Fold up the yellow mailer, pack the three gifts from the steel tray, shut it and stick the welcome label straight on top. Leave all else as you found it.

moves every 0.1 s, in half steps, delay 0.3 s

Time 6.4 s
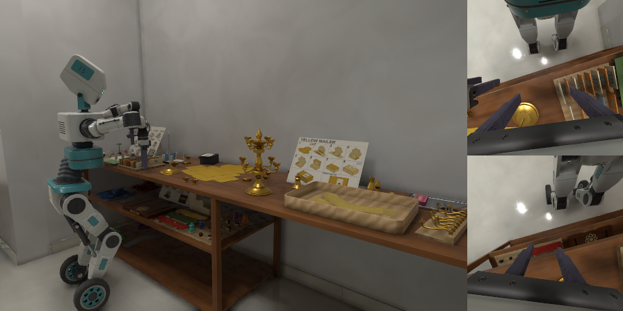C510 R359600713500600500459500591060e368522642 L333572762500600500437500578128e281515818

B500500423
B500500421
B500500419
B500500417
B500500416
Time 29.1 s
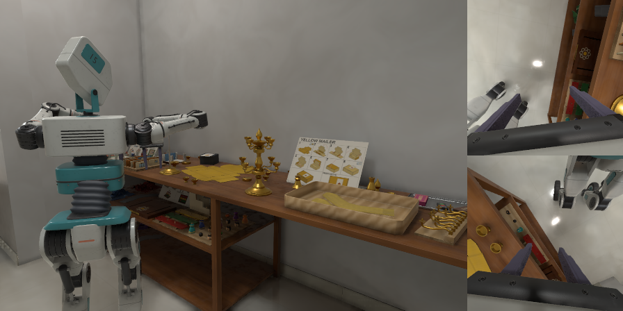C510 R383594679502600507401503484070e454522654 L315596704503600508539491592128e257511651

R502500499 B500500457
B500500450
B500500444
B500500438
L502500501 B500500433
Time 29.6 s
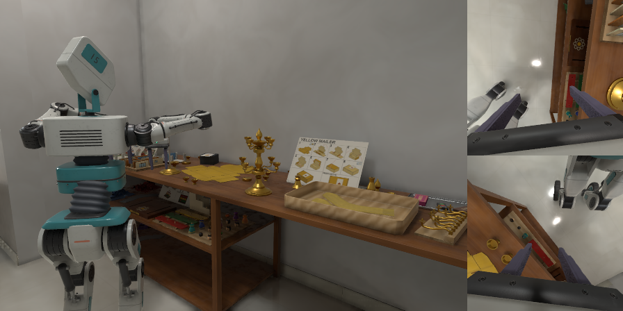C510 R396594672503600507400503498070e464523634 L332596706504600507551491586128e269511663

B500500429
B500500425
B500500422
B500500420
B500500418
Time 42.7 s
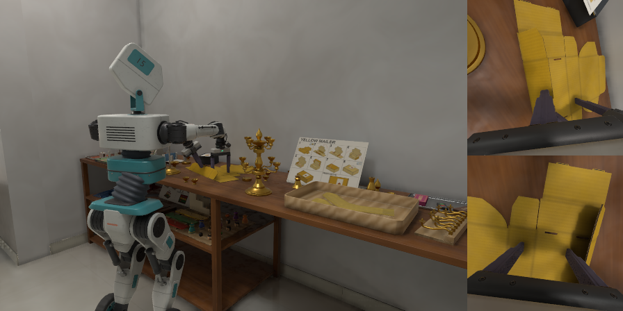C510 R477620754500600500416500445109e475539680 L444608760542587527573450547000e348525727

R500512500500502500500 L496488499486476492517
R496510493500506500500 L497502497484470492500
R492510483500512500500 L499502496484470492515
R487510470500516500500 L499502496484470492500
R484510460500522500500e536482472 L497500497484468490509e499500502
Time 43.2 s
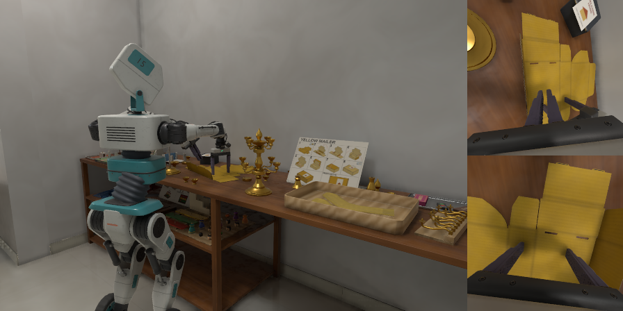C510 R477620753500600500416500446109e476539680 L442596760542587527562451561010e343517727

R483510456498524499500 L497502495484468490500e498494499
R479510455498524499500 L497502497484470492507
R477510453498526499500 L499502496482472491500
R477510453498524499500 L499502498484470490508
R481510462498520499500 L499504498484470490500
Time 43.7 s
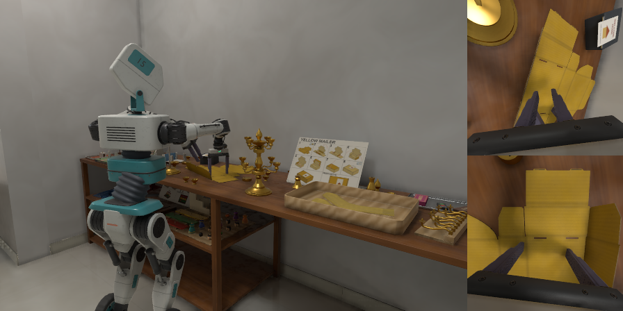C510 R473620746500600501408500461109e483535674 L441596759542587526539457581041e343516727

R483510469498516499500 L499502498484470492507e501494498
R491510481 L501502498484470492500
R496508491 L501504498484470492506
R499494496498502499500 L498506499484470492500
R499478496 L498506501484470490505
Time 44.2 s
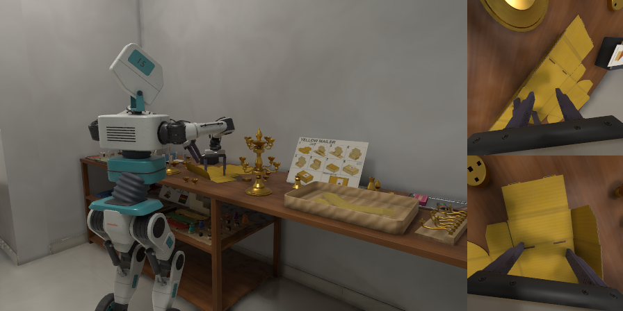C510 R468620737500600501402500479109e490532667 L441597758543587524507470595055e342515727

R502456501 L500506500484470490500
R506446500 L500506500484470492503e502498499
R530460496500506500500 L502508501484470492500
R558480492500514500500e515490481 L503510503484470490500
R570488492500516500500e515492481 L505514505484472492500
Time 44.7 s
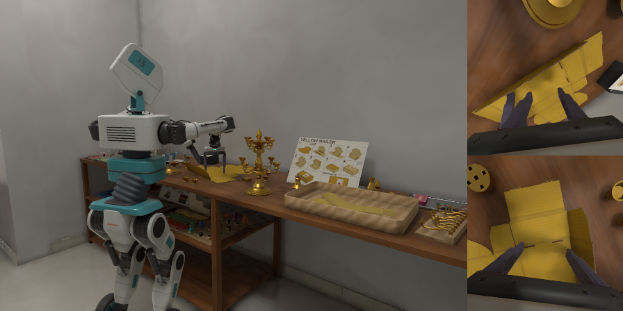C510 R469612736500600500402500480110e490528666 L441598758544587523477486596069e342516727

R566490493500514500500 L504512507487476493500
R540494496500510500500 L503508503493486496500
R515498500
hold
hold
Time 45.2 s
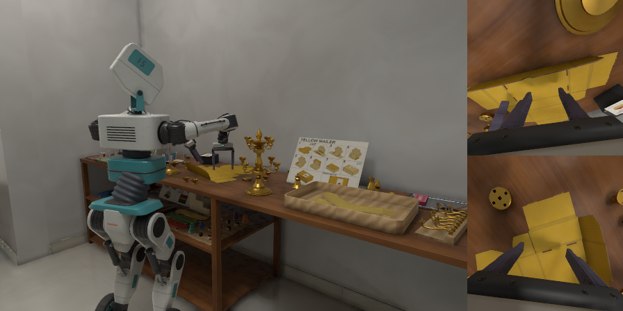C510 R483608734500600500400500491110e494527661 L442601759545587523456499590069e343517728

hold
hold
L499498498
hold
hold
hold
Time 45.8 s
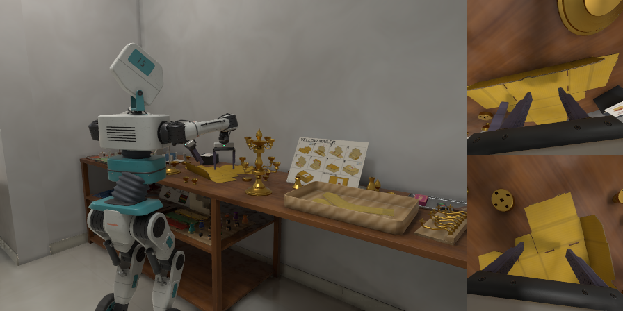C510 R484608734500600500400500492110e494527661 L442601759545587522455500590069e343517728

Re497492503
Re490472508
Re488464507
Re485464509
Re483464510
Re481464509
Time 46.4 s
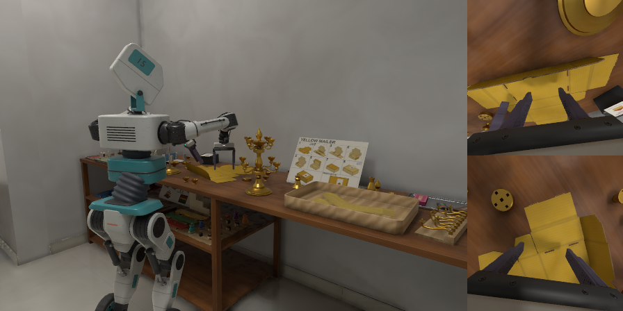C510 R484608734500600500400500492110e493524662 L442601759545587522455500590069e343517728

Re479464511
Re479468511
hold
hold
hold
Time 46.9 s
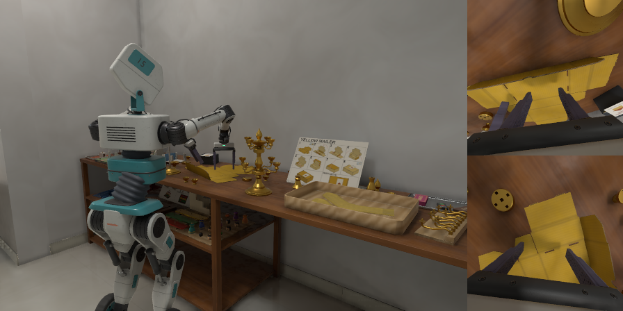C510 R484608734500600500400500492110e487513665 L442601759545587522455500590069e343517728

R507504473499484502505 L494524507495500497500
R512508447497468503511e546518450 L489548511491498496500
R514510438499462504500e556528438 L488558513491498496500
R514510438499462504515e549530440 L496556509493500496500
R514510440498462506500e545536439 L497550505
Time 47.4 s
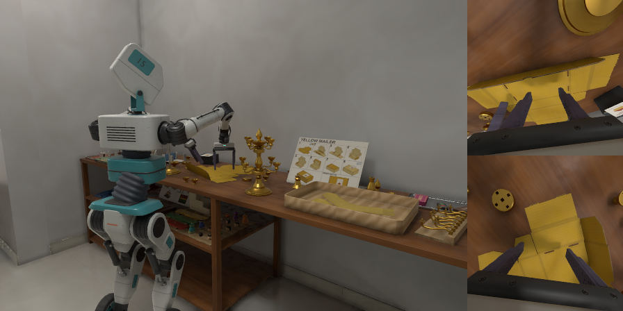C510 R485609730499600500401499484110e492513660 L441604760546587520455503589069e341522729

R513516441497466503500e538538444 L499542502499500498500
R511532457498476501500e524536465 L502534501
R504544476498486501500e509526488 L502526501
R502540492 L500520500
R500528500
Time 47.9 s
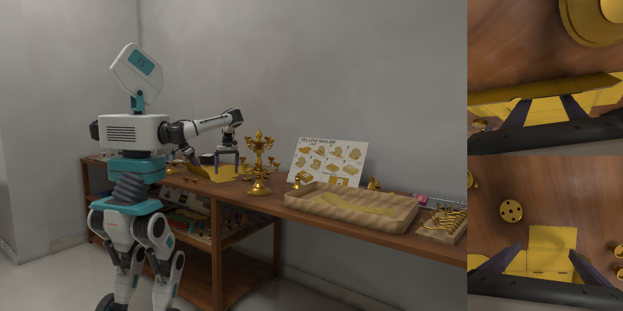C510 R488611716496600498411496454126e502521646 L440617761548586516455508589069e341530730

R494516498
R487506493
R481502487500506500500
R474502481500512500500e509508480
R464502472499516502500e510510478
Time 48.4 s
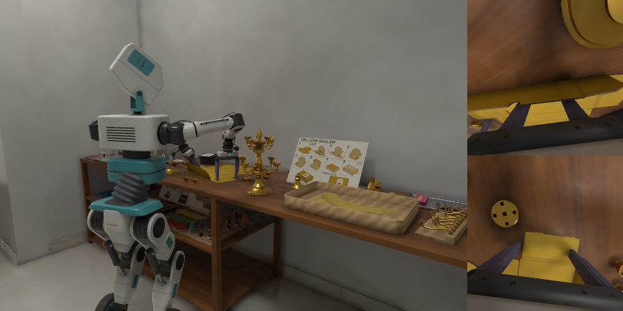C510 R488620712496600497414495449126e503525645 L440618761548586518455507589069e341530730

R455502467499520502500e508502479
R450502468499522502500e507502481
R448500470499522502500e503496488
R449502472499520502500e502496492
R450502477499518502500
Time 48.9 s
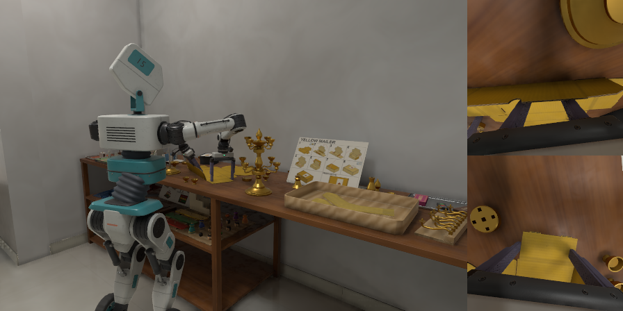C510 R478620705496600498408496461126e505526639 L440618762548586518455506589069e342530730

R459502483499516502500
R470502488498512501500
R485502494
R496500499 L501520496496502501500
R508490502 L501524496503502505500
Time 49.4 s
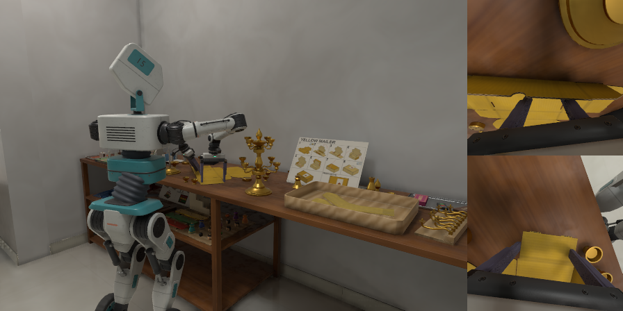C510 R466620698496600500402496478126e505525639 L440618762548586519455506589069e342530730

R517478507 L503530497509502506500
R527464513500502500500 L501530496507500504500
R536456522500504500500 L501528496499500502500
R550468538500508500500
R563486552499512502500e493492517
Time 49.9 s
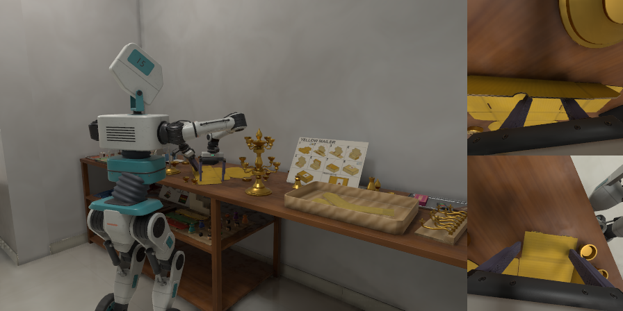C510 R467616698495600499402495480126e505524637 L440618762545586524455499589069e344528729

R567498561499516502500
R568502565500516500500
R568506565499516498500
R568506565501516498500
R568506565501516498500
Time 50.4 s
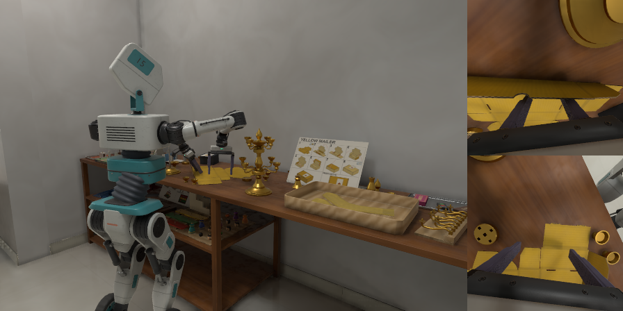C510 R482610710494600500401494490126e504523642 L440618762546586523454500589069e344528729

R568506563501516498500e474508551
R568508565501516498500 Le511508497
R568512563502516499500
R564526556502510499500
R557538544501506498500
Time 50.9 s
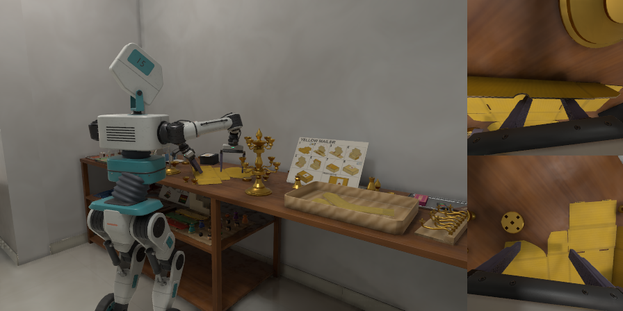C510 R498610725494600499400494504126e499526653 L440618762546586523454500589069e344528729

R534530528
hold
hold
hold
hold
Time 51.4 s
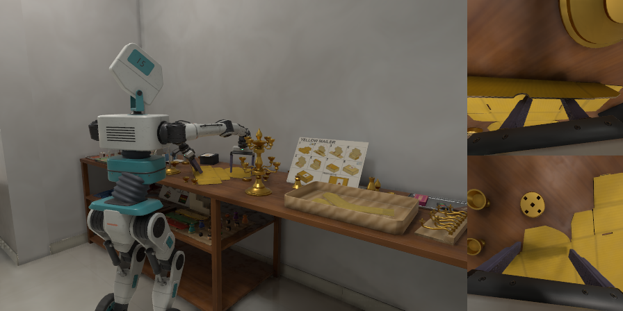C510 R512616737494600500401494512126e488536669 L440618762546586523454500589069e344527729

hold
hold
R503506503
R503508503
hold
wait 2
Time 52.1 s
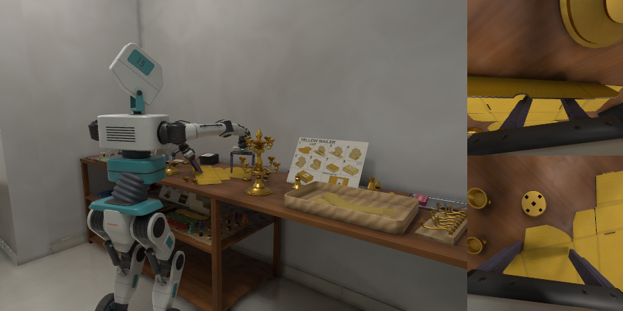C510 R513616738495600501401495512126e488536669 L440618762546586523454500589069e344527729

R506518502
R508530500500502500500
R502526501
R498512501
R490508499
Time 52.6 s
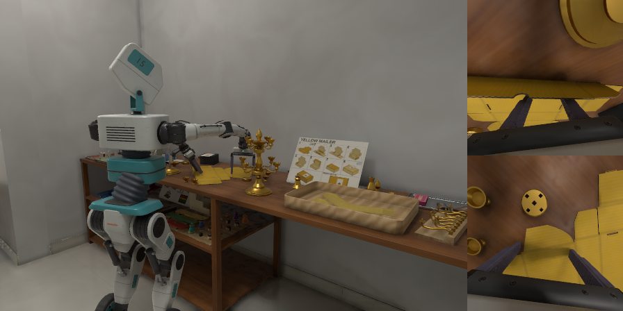C510 R513618738495600501401495512126e488537670 L440618762546586523454500589069e344527729

R484508498
R484508498
R486506498
R490498499
R492488500
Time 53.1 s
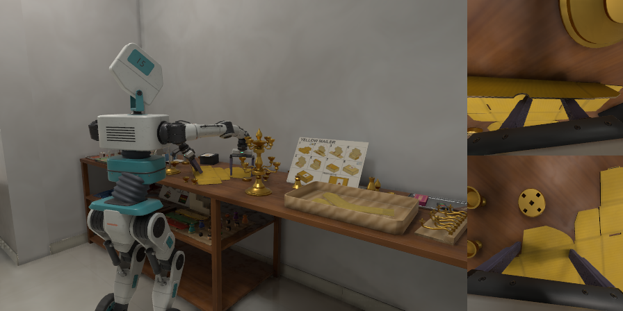C510 R512620737497600501401497513126e490537668 L440618762546586523454500589069e344527729

R489474501
R487464501
R482454497499498504500
R474448495499496504500e509462488
R465444493499494504500e508456486
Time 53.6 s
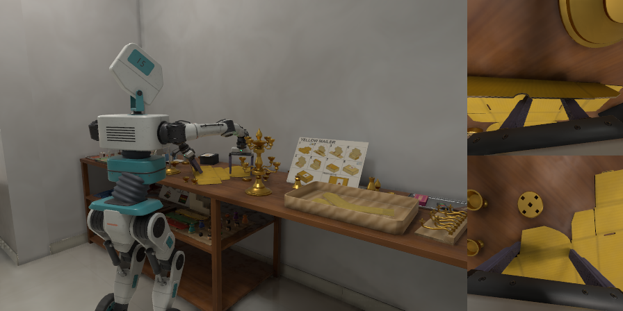C510 R511616737497600501401497513127e491535666 L440618762546586523455500589069e344527729

R456446493497492505500e507464483
R453456492497492505500e507472483
R457468497498492508500e503480488
R483478502e498494501
R512488509e492502508
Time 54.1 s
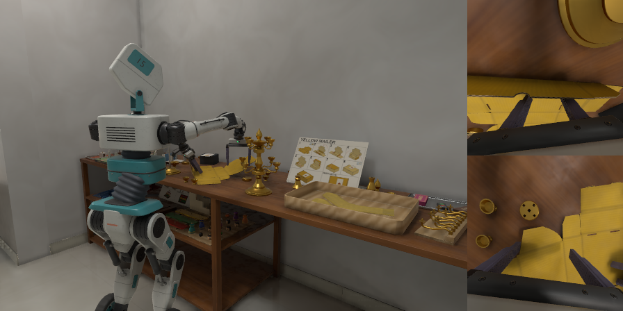C510 R506601734498600501400498509128e493525662 L440618762546586523455500589069e344528729

R532514513501502504500
R536538512499506502500
R534548513499506502500
R530550512500506500500
R522554510
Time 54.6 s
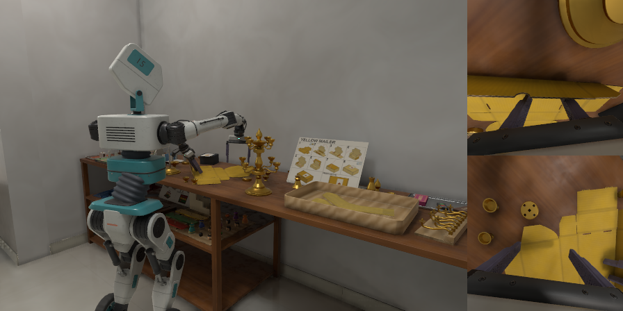C510 R507598735495600501400495508126e493523662 L440618762546586523455500589069e344527729

R516556508500502500500
R513558507500502500500
R511554505
R507536504
hold
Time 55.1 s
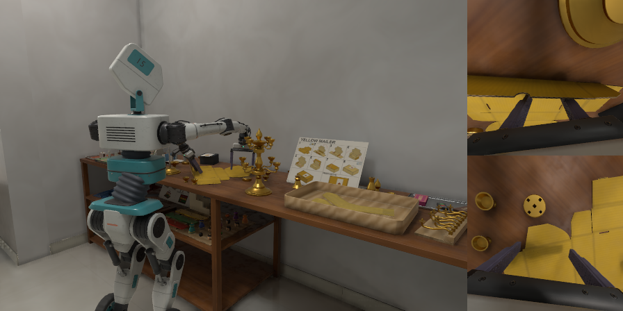C510 R513613737494600500401494512126e488535669 L440618762546586523455500589069e344527729

hold
hold
hold
R498510499500502500500
R491516496500504500500
R483512493
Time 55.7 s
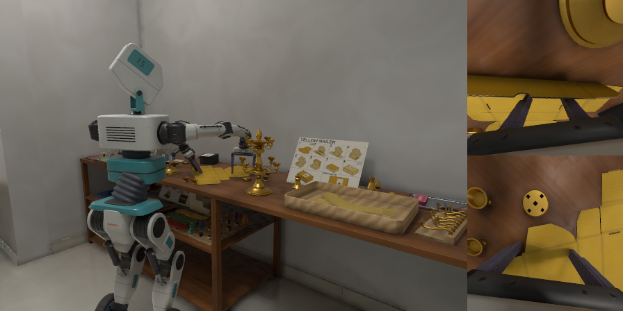C510 R514617737495600501401495513126e488538670 L440618762546586523455500589069e344527729

R478502496e512480485 Le509512498
R480480497500498500500
R481460495499494502500
R471448490497488503500
R462448486497480503500
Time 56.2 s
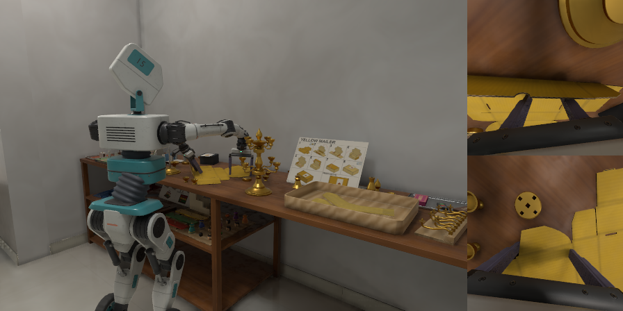C510 R510617736496600501401496514127e492533665 L440618762546586523455500589069e344527729

R451452481499474504500
R444458477498470506500
R441458480496468514500
R446460486494468521460e499482496
R466474495495478517460e495488503
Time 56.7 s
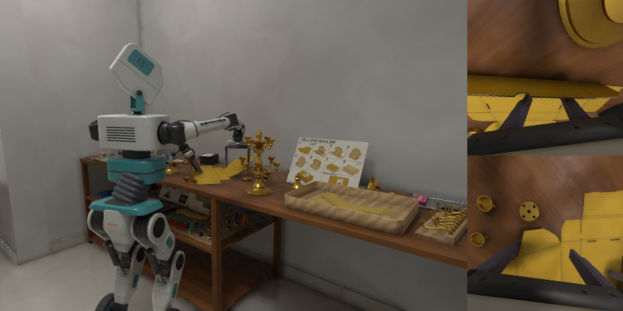C510 R503602731498600501400498496128e496524657 L440618762546586523455500589069e344527729

R485492502497490510460e497500505
hold
R497506503499498502460
R499504504499498502460
R499504502499500502460
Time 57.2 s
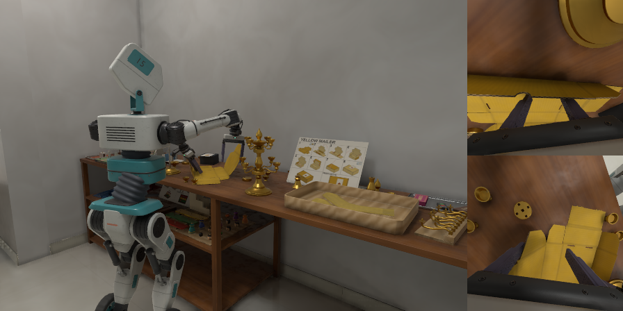C510 R496595729489599498402488482087e496522656 L440618762546586523455500589069e344527729

R499506502498500499460
R501504502498500499472
hold
R505504503500500500500
hold
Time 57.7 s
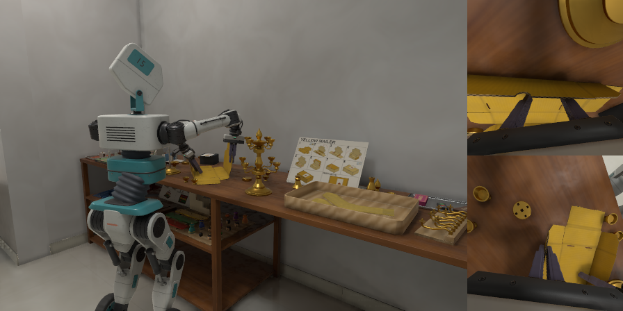C510 R495595729488599497403488481002e496522657 L440618762546586523455500589069e344527729

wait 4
R505504503
hold
hold
hold
R486472498502500492500
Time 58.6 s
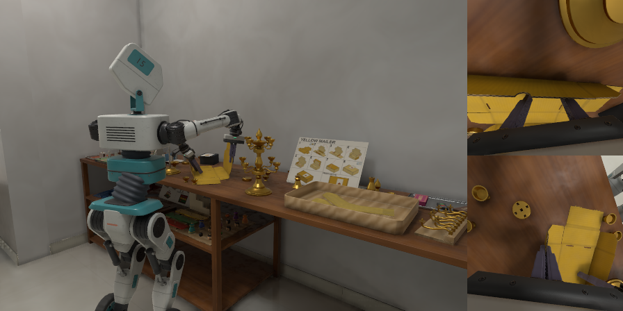C510 R495596729487599497403487481002e496522657 L440618762546586523455500589069e344527729

R468442496504502486500
R453438492504500486500
R444450492503500488500
R439464490503500490500e492464492
R432474490502500492500e488466497
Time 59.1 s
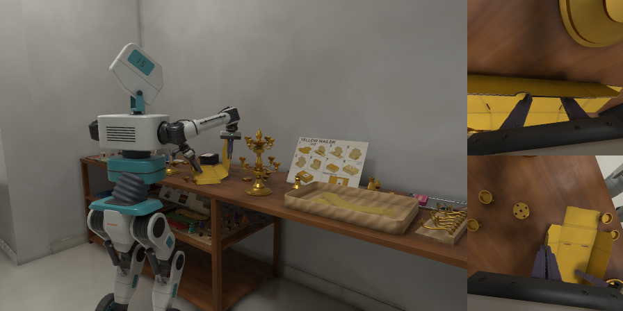C510 R490586728497600499402497482002e496516654 L440618762546586523455500589069e344527729

R430486490502498492500
R430498490502498492500
R428510489503500490500
R428518489503500488500
R434528491502498486500
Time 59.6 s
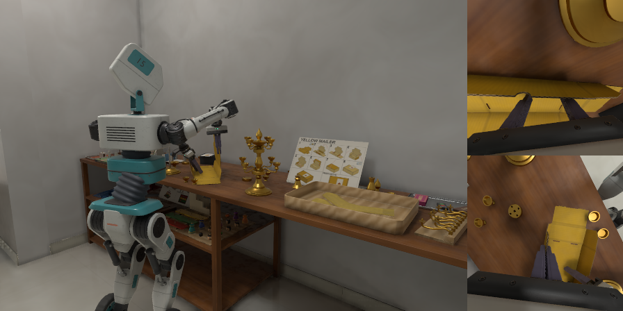C510 R475580725510599502402510482002e494508653 L440618762546586523455500589069e344527729

R442534491502498486500e466488534
R456534495501498490500e470490529
R470530496502498494500
R485520500500500500500
hold
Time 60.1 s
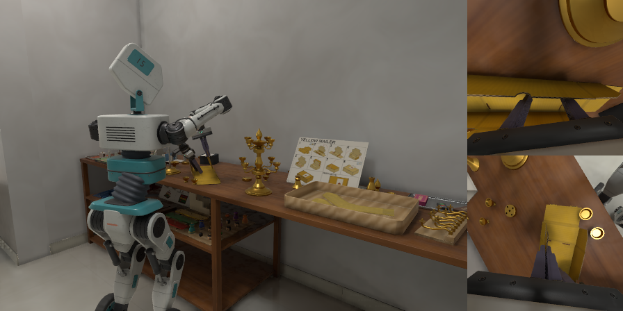C510 R458585722530595506406531483002e484502662 L440618762546586523455500589069e344527729

R499510502498498506500
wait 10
R501510502
R517500507496500514500
R537490510496500524500
R546484512495500528500
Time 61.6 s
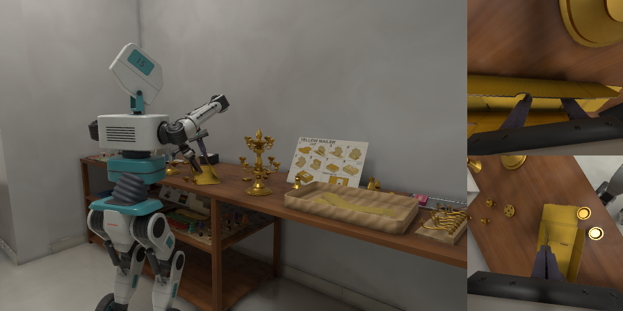C510 R456586721533594506407533483002e482502664 L440618762546586523455500589069e344527729

R548486513495498526500
R548490513496500524500
R550494513496500524500
R550496513496500522500
R552498514496500522500 L499524498
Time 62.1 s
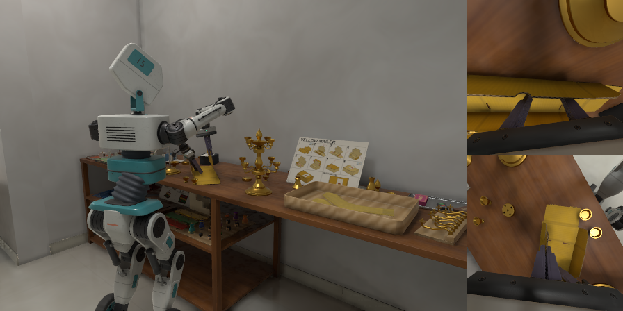C510 R466581723514599503403514482002e492507655 L440618762546586523455500589069e344527729

R562504514495500526500e514526495 L499500498
R568510518495498528500e507526506 L499476498
R548508523496496515500 L501470504499496502500
R523506529499492502500 L501484513500492500500
R515502543501486498500 L499498520500486500500
